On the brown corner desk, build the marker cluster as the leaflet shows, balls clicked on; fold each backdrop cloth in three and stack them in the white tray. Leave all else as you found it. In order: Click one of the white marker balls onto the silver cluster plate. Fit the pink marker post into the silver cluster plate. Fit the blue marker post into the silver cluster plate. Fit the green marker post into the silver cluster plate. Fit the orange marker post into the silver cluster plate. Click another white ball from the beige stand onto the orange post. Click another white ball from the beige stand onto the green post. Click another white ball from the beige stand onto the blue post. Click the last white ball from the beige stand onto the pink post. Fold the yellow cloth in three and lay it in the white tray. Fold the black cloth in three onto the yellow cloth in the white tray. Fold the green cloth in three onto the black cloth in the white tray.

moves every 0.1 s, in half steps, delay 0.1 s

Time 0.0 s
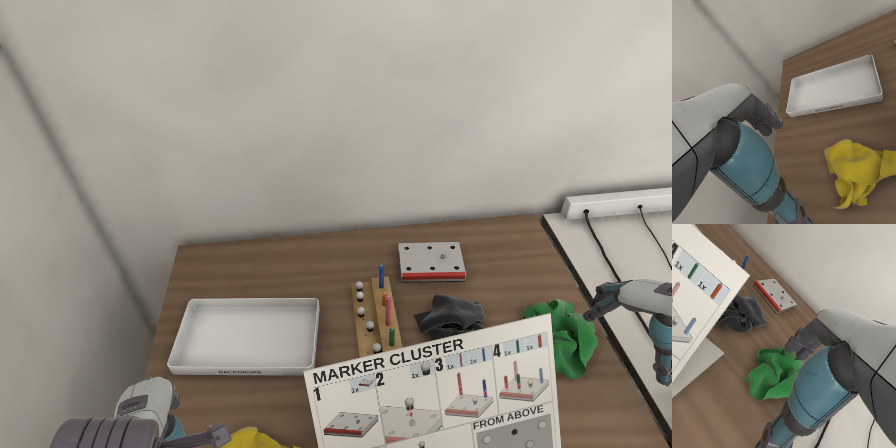C541 R615679369500600500458500591119t521486652i530630654m506630655e718567306 L436662324501600500541500409119t521513652i530370654m506370654e438678211

hold
R500496500 L500496500
R500486500e513506501 L500486500e500488500
R500474500e521506500 L500472500e503474500
R500462500e521494500 L501458498e503462500
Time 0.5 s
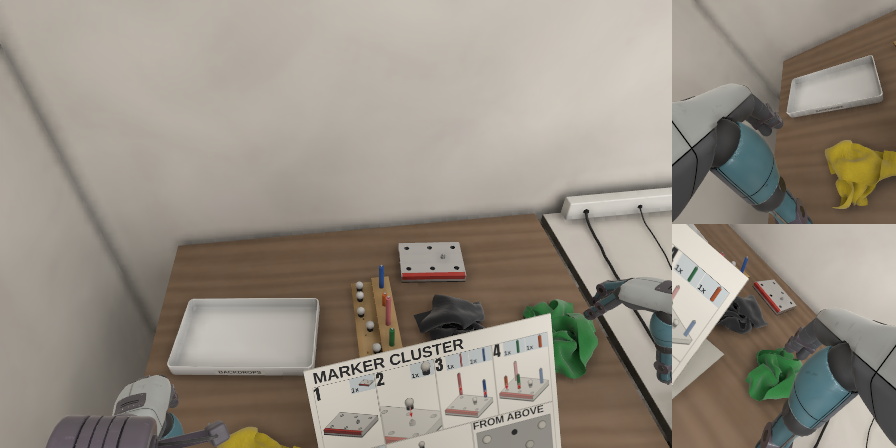C541 R614678369500600500458500591119t521486652i530630654m506630655e719567306 L436661324501600500541500409119t521513652i530370654m506370654e438677211

R500452500502500501500e517480496 L503450500502500501500e503458503
R500440500e515472492 L500442500e502452504
R500446500e511468494 L498446499e503452503
R500450500e505466497 L498448499e502452501
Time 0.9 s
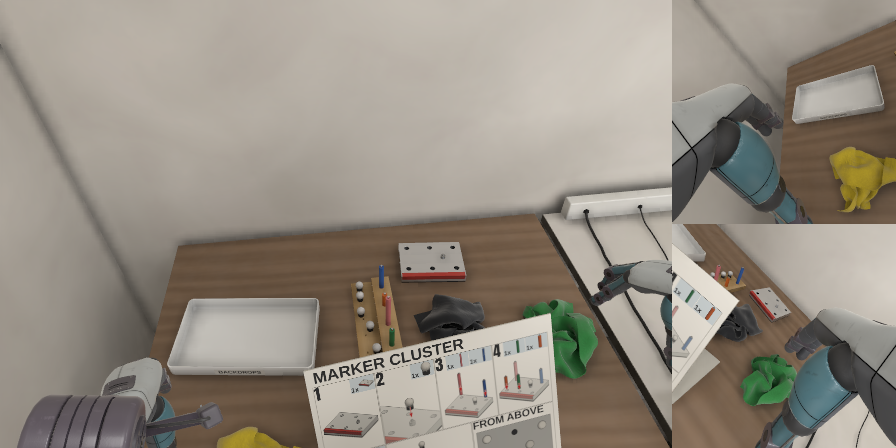C541 R614666369499600501458499591119t521486652i530630654m506630655e723564305 L437649324500600501541501409119t521513652i530370654m506370654e438669211

R500458500e504466498 L500456500e503456500
R500456500e504464498 L502456501e503456500
R500456500e503462500 L502458501e505456497
R500450500e503458497 L500450500e504450495
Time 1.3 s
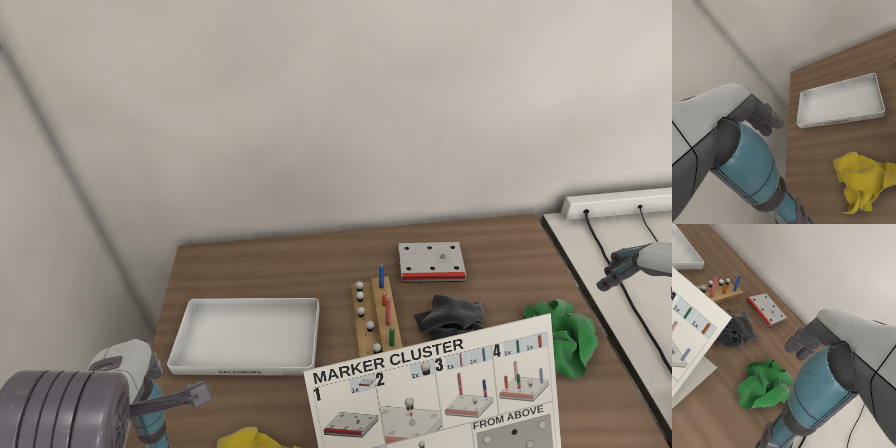C541 R614656369499600501458499591119t521486652i530630654m506630655e724557305 L437640324500600501541501409119t521513652i530370654m506370654e438659212

R500450500e501456496 L498450499e504450495
R500456500e500456497 L498454499e505454494
R500458500502500501500e498456499 L500460500e507456492
R500456500e500454497 L500456500502500501500e507452492
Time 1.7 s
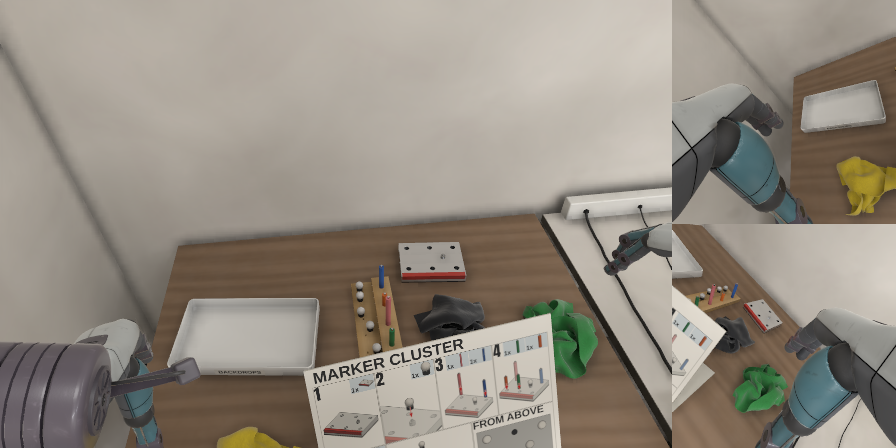C541 R615647369499600501458499591119t521486652i530630654m506630655e724548304 L437630324500600501541501409119t521513652i530370654m506370654e439649211

R500454500e498452496 L500452500e507450492
R501458498e496454499 L501456498e509452492
R501458498e494450498 L500458500e511450494
R500462500e493450499 L500466500498500499500e514452491
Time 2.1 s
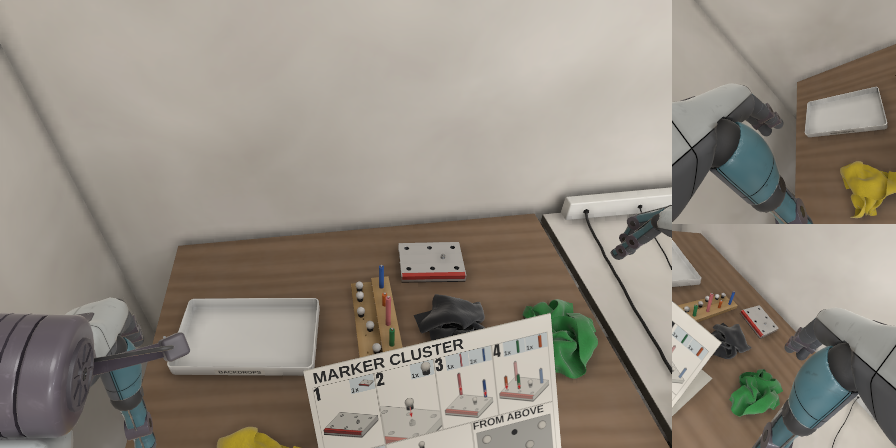C541 R615637369499600501458498591119t521486652i530630654m506630655e724538303 L437620324500600502541502409119t521513652i530370654m506370654e441638210

R500474500498500499500e487452502 L500478500e515456486
Re488468508 L499494502498500499500e513472488
R500504500498500499500 L499508502
R500508500 L499512502498500499500
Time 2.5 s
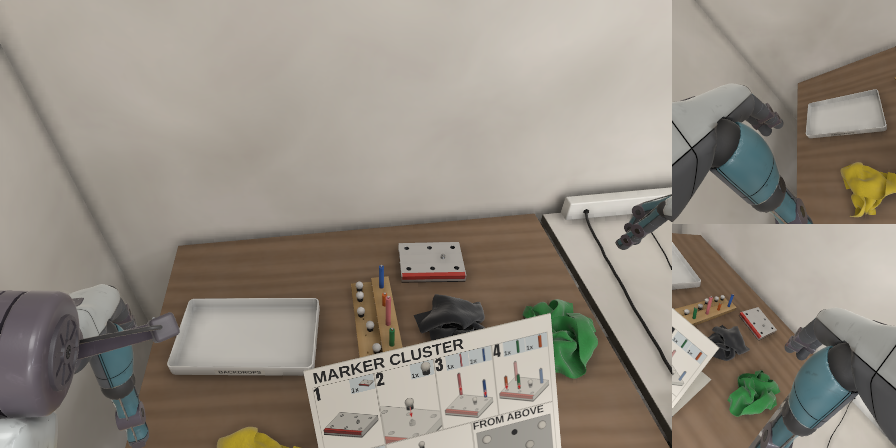C541 R615633369499600501458499591119t521486652i530630654m506630655e722528304 L437617324501600501541500409119t521513652i530370654m506370654e444629208

hold
hold
R500494500500500500500
hold
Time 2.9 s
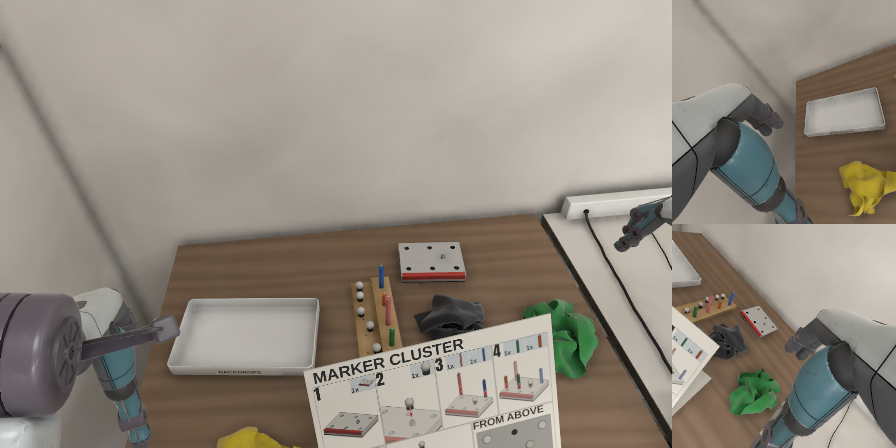C541 R614634369500600500458500591119t521486652i530630654m506630655e721528304 L436618325501600500541500409119t521513652i530370654m506370654e444630208

R500498500 L500496500 B506502498
B516504494
B529507489
B541510485
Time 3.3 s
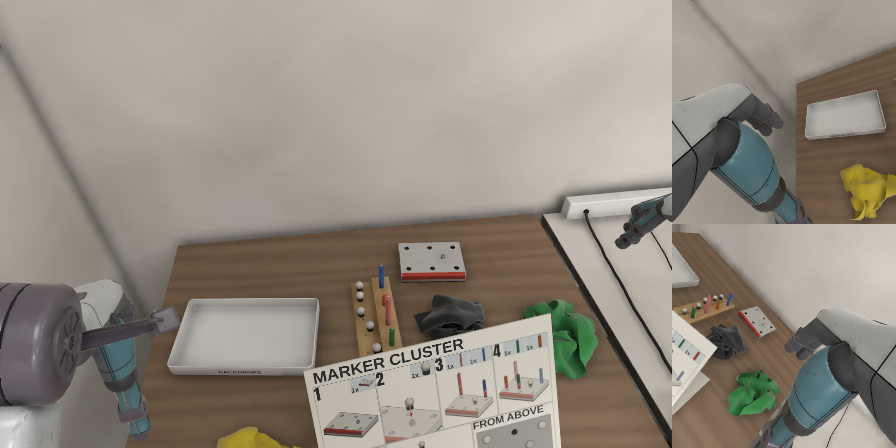C541 R615633371499600501459499591119t521486652i530630654m506630655e720528305 L436616328501600501540501408119t521514652i530370654m506370654e443630211

B551512481
B558514478
B563515476
B566516475
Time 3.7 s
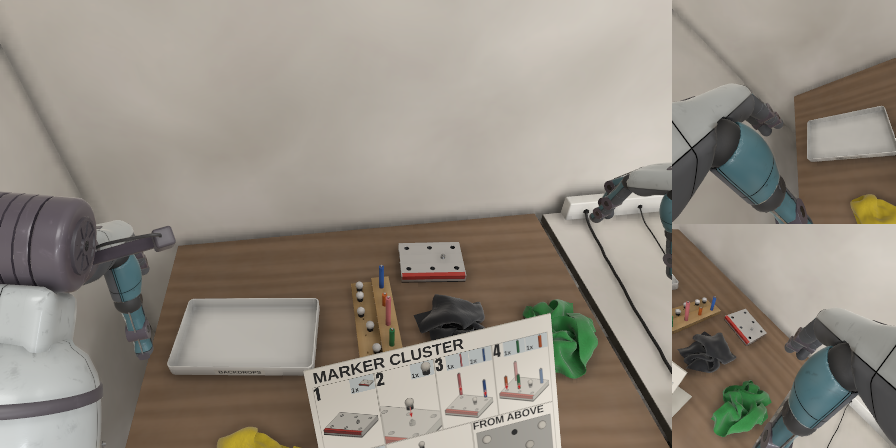C541 R611634386500600500463500593119t521486652i530630654m506630655e714528315 L430618352501600500536500407119t521514652i530370654m506370654e431630235

B566516475
B565515475
B561514477
B554513480
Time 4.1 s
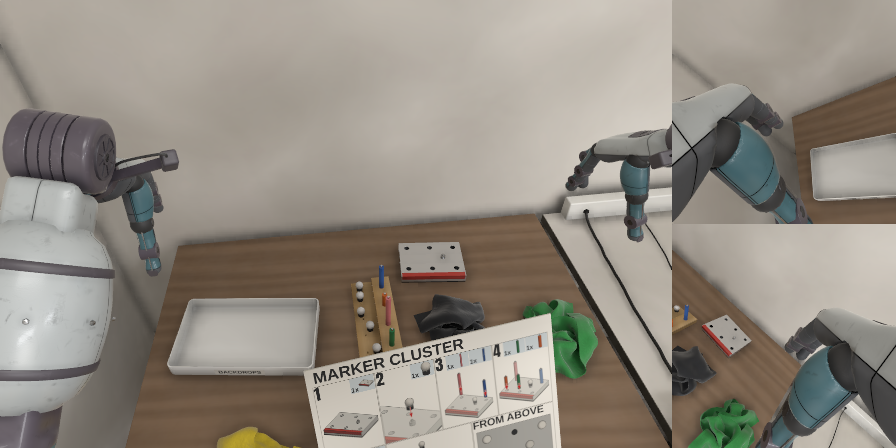C541 R607634408500600500470500595119t521486652i530630654m506630655e705528329 L425618386501600500529500404119t521514652i530370654m506370654e418630270

B545511483
B536508486
B524506490
B512503495
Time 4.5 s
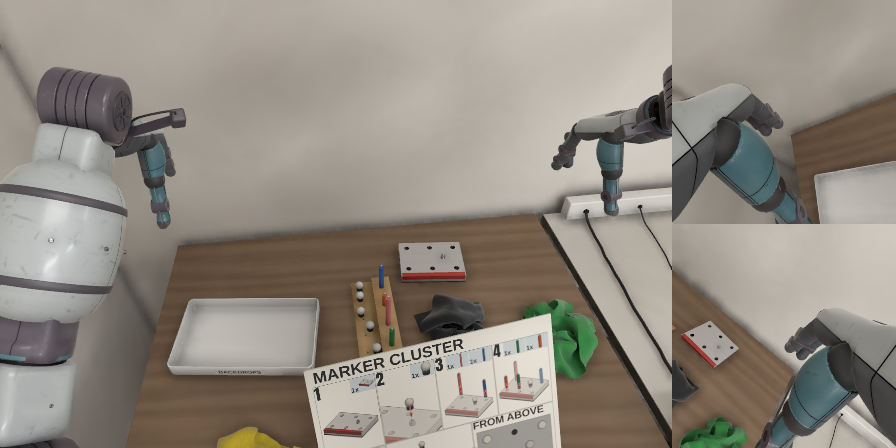C541 R606634425500600500475500597119t521486652i530630654m506630655e699528340 L422618414501600500524499403119t521514652i530370654m506370654e409630295

hold
hold
hold
hold
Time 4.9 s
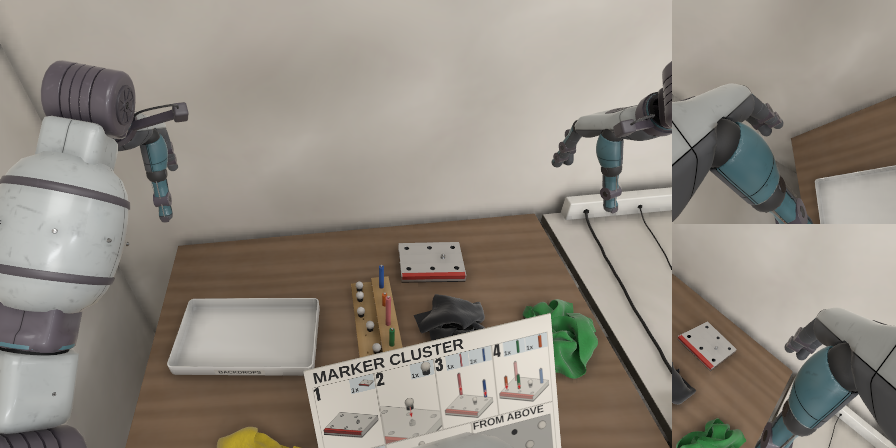C541 R606634425500600500476500597119t521486652i530630654m506630655e698528342 L423617415501600500523500403119t521514652i530370654m506370654e408630299

hold
hold
hold
hold
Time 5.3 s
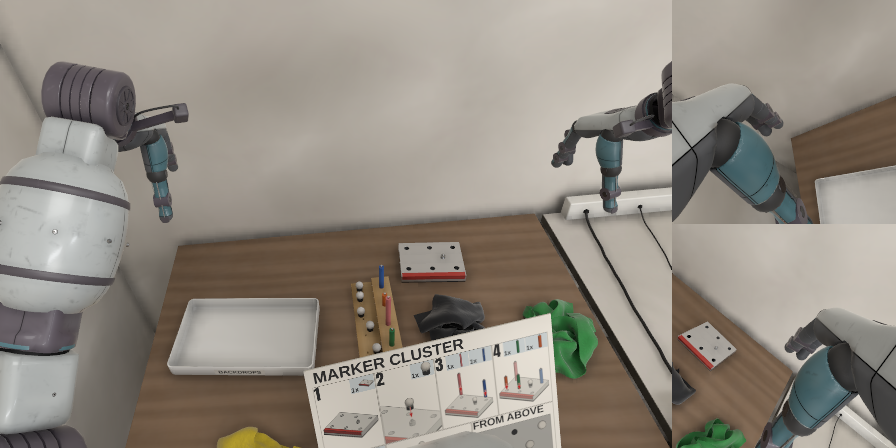C541 R606634426500600500476500597119t521486652i530630654m506630655e698528341 L423618416501600500523500403119t521514652i530370654m506370654e408630299

hold
hold
hold
R501500503
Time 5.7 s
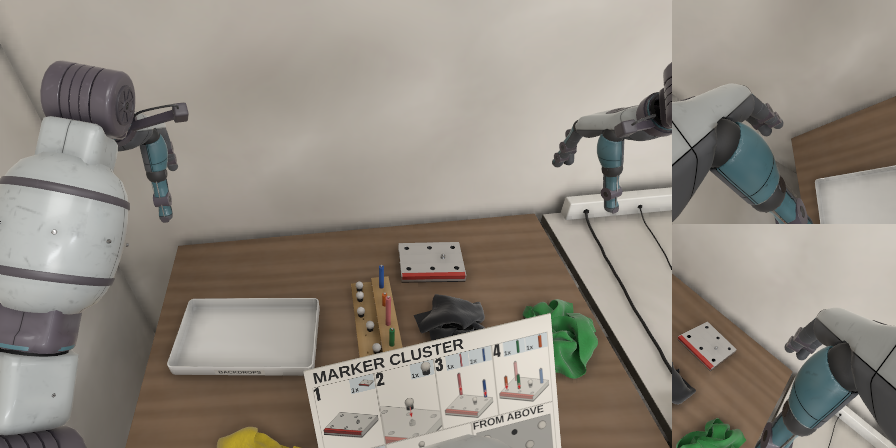C541 R606634426500600500476500597119t521486652i530630654m506630655e698528341 L423617415501600500523500403119t521514652i530370654m506370654e408630299

R503500502
R509498501500502500500
R515496502
R518496506502504501500
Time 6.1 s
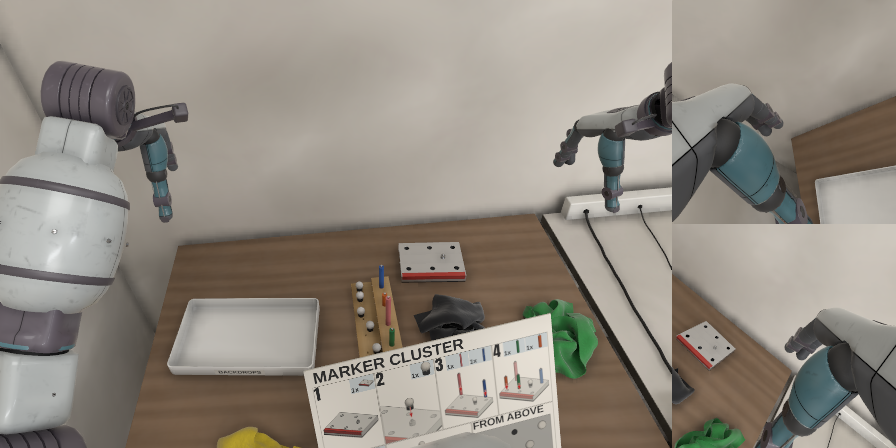C541 R607634426500600500477500597119t521486652i530630654m506630655e699528341 L423617416501600500523500403119t521514652i530370654m506370654e408630299

R521496508502504501500
R525496508502504501500e515506483
R530496508501506503500e517504480
R533496508501506503500
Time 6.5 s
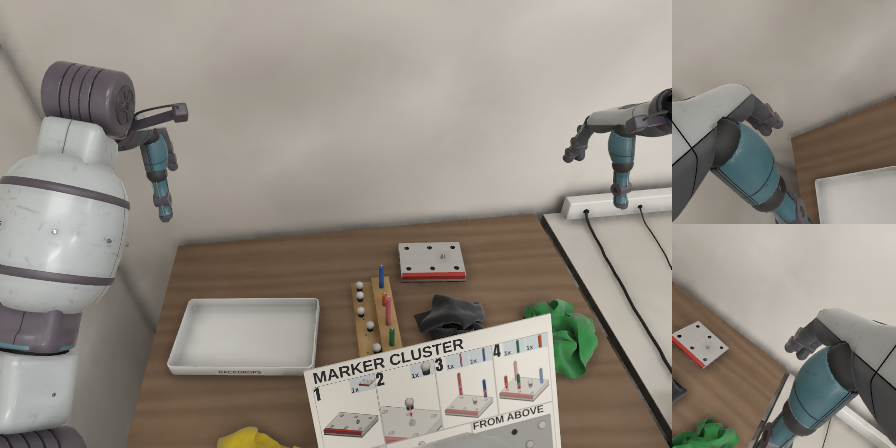C541 R611633427499600501479499598119t521486652i530630654m506630655e702530338 L423617416501600500523500403119t521514652i530370654m506370654e408630299

R537494508502506501500
R542496508503508502500
R543498509502508504500e525518473
R543500509502508504500
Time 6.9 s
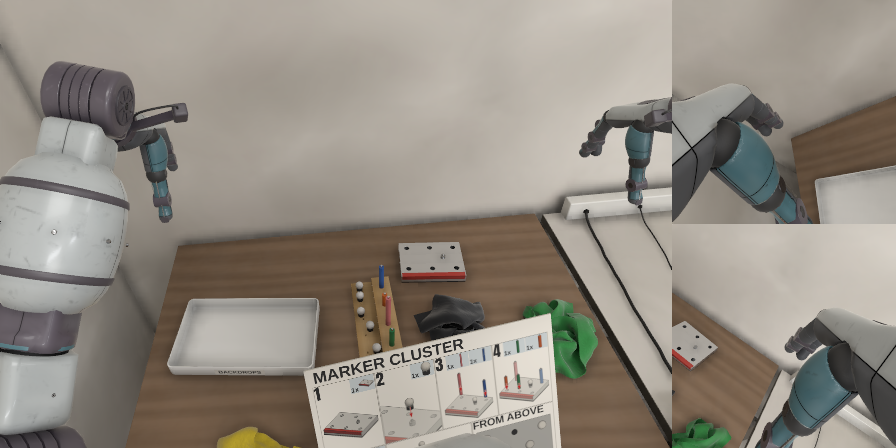C541 R620632429497600503485497599119t521486652i530630654m506630655e706533333 L423618415501600500523500403119t521514652i530370654m506370654e408630299

R544500507501508503500
R545504506500508504500
R547502507501508505500
R547506507501508505500
